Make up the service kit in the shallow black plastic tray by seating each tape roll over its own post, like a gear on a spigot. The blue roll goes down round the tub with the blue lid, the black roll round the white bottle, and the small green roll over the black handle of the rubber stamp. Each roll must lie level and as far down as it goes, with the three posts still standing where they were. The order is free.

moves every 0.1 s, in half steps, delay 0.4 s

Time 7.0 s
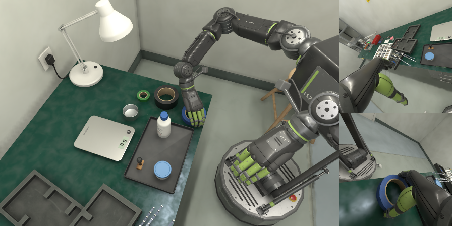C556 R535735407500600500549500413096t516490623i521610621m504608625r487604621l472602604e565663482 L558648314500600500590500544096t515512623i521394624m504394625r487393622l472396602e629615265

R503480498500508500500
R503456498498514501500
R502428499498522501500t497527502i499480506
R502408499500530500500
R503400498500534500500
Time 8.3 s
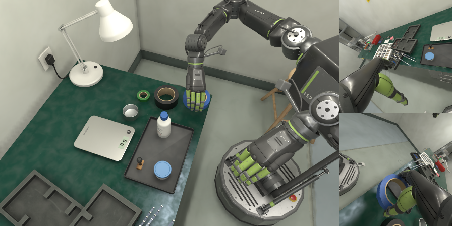C556 R532697402500600500499500400096t515490623i521612621m504609625r487605622l472602604e572650490 L558648314500600500590500544096t515512623i521394624m504394625r487393622l472396602e629615265

R462480427500534500500t496525502m501482502r502492502e445516442
R461480426498534501500e447512438
R462486427500536500500e450512434
R463490429498536501500e454508430
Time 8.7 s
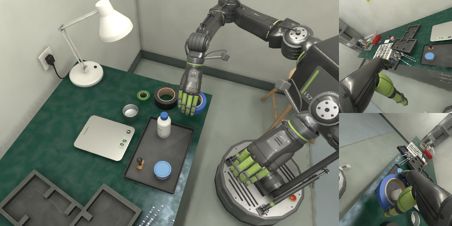C556 R525691388500600500473500404096t515490623i521612621m504609625r487605622l472602604e562652482 L558648313500600500590500544096t515512623i521394624m504394625r487393622l472396602e629615265

R465502432501534502500
R467516436501534502500
R468528438500536500500
R471542443500536500500
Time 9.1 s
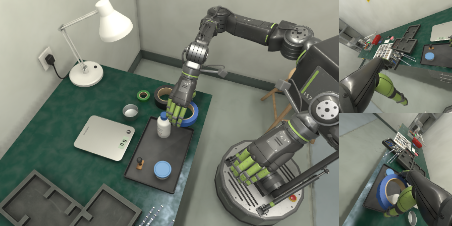C556 R517689375500600500451500413096t515490623i522611621m505609625r488605622l472602604e551655467 L558648313500600500590500544096t515512623i521394624m504394625r487393622l472396602e629615265

R471556447499534503500
R473570451501534502500
R476578456500532500500
R481574464500528500500e496534446
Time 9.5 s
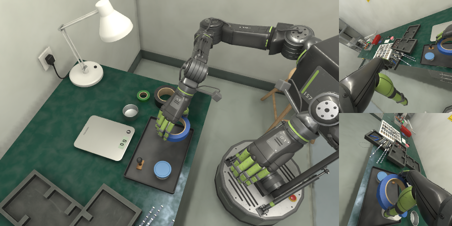C556 R509695361500600501430501429096t515490623i522611621m505609625r488605622l472602604e545658452 L558648313500600500590500544096t515512623i521394624m504394625r487393622l472396602e629615265

R487564473501524502500t497524502i499478505m500481502e498526457
R492544482499516503500
R497526490498510501500
R500512496
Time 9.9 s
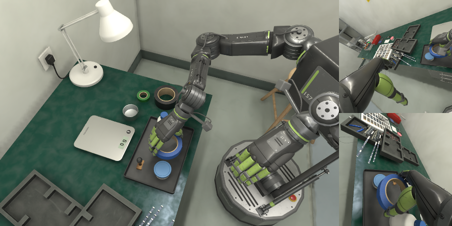C556 R503712350500600501414501449096t515490623i522611621m505609625r488605622l472602604e543666440 L558648313500600500590500544096t515512623i521394624m504394625r487393622l472396602e629615265

R501506497500502500500
hold
hold
Rt497523502m499481502
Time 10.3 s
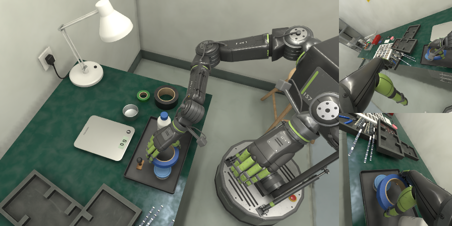C556 R502717348500600500411500455096t515489623i521610621m505609625r488605622l472602604e543669435 L559648313500600500590500544096t515512623i521394624m504394625r487393622l472396602e629615265

hold
hold
R502498503
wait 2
R501496497
R502498483502500499500
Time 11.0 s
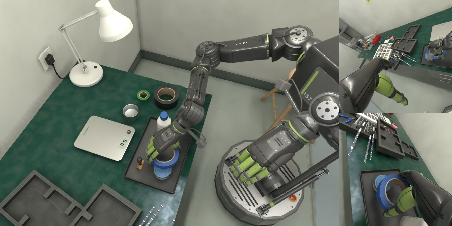C556 R502718348500600500411500455096t515489623i521610621m504609625r488605622l472602604e543669435 L558648313500600500590500544096t515512623i521394624m504394625r487393622l472396602e629615265

R499502466
R499506452
R497508448502500499500
R500514465
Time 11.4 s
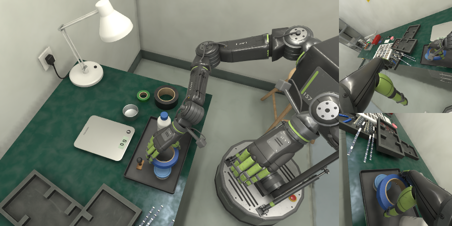C556 R502718348500600500411500455096t515489623i521610621m504609625r488605622l472602604e543669433 L558648313500600500590500544096t515512623i521394624m504394625r487393622l472396602e629615265

R502520487
R502520499
R501516502t498522502
R501518502
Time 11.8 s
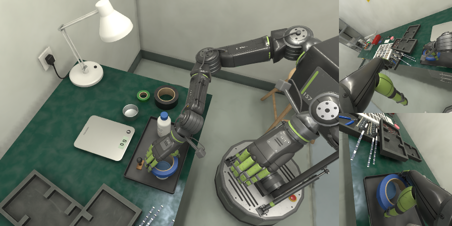C556 R501720338501600502411502455096t515489623i521610621m504609625r488605622l472602604e543670423 L558648313500600500590500544096t515512623i521394624m504394625r487393622l472396602e629615265

R501522502
R503526501
R503528501
R501524502
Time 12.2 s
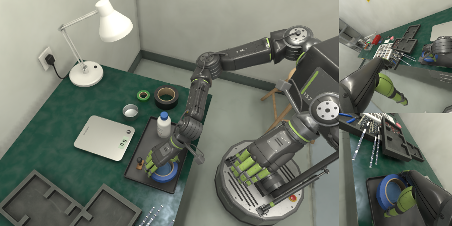C556 R501725337501600502411502455096t515489623i521610621m504609625r488604622l472602604e544673423 L559648313500600500590500544096t515512623i521394624m504394625r487393622l472396602e629615265

R501520502
R503512501e501502495
R503506501e500496496
hold
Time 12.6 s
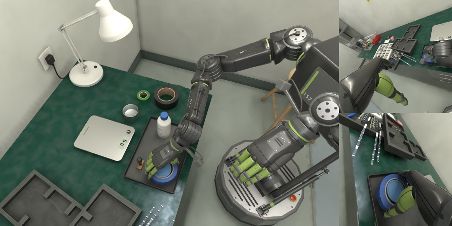C556 R501731337501600502411502455096t516489623i521610621m504609625r488604622l472602604e545676422 L559648313500600500590500544096t515512623i521394624m504394625r487393622l472396602e629615265

Ri499478505m500480502
hold
hold
R501500502t498511502i500489503m500490501r501496501
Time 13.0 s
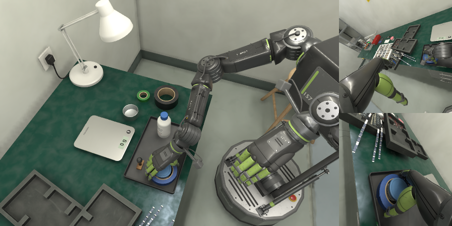C556 R501733337501600502411502455096t516489623i521610621m504609625r488604622l472602604e545676422 L559648313500600500590500544096t515512623i521394624m504394625r487393622l472396602e629615265

Rt500501500i500500501m500500499r500500501
Rt500498500i500502499m500502499r500502499l500502499
Rt500497499i500504497m500504497r500504498l500504498
Rt500493497i500507494m500506496r500504497l500507496
Rt499492496i500509494r500507497l500506496
Rt499493495i500505497m500501499l499505496
Rt499498498i500498502
